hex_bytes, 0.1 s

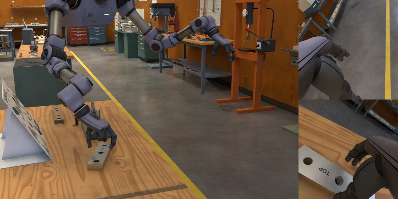R -198 514 1321, 0 100 0, 100 0 -7, 70, tips 15 4 124, 24 89 125, 5 90 125, -11 40 66, -27 37 60. L 396 279 1996, 0 100 0, -80 0 60, 96, tips 15 12 123, 26 -105 124, 5 -106 125, -16 -106 122, -40 -102 103. Base. Camera 571, 0 25 97, 100 1 0

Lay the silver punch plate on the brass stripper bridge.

80180082E8017FD7EB454800800800800800800800800800800800800800800800800800800800800800000800800800800800800800800800800800800800800800800800800
